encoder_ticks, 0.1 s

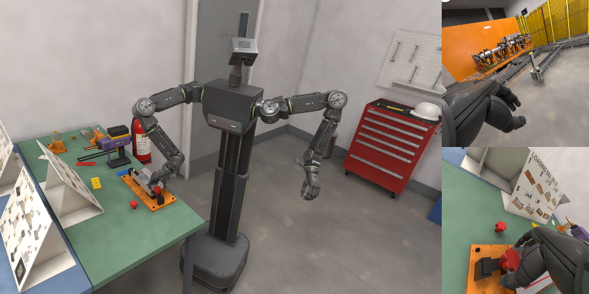R joints 86 26 -142 111 48 -79 168, 398 -216 100, 0 -1 -100, 47 -88 1, 39, tips 11 5 104, 12 75 105, 6 37 60, -8 34 52, -18 33 48. L joints 51 126 -125 129 108 35 1, 189 482 223, 37 -16 -91, -76 -61 -20, 18, tips 12 -24 105, 17 -55 105, 3 -54 105, -10 -55 102, -23 -56 92. Torso joints 934. Base. Camera 1304 507 1009, -80 -35 -49, -44 89 10
3021,2338,431,3310,2600,1144,3960,39,11,5,104,12,75,105,6,37,60,-8,34,52,-18,33,48,2623,3481,621,3516,3279,2445,2054,18,12,-24,105,17,-55,105,3,-54,105,-10,-55,102,-23,-56,92,934,0,0,2048

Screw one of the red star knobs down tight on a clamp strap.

3022,2338,432,3313,2600,1142,3960,37,12,6,105,13,73,105,6,37,62,-8,33,54,-18,33,50,2623,3482,620,3516,3277,2446,2055,18,12,-24,105,17,-55,106,3,-54,105,-10,-55,102,-23,-56,92,934,0,0,2048
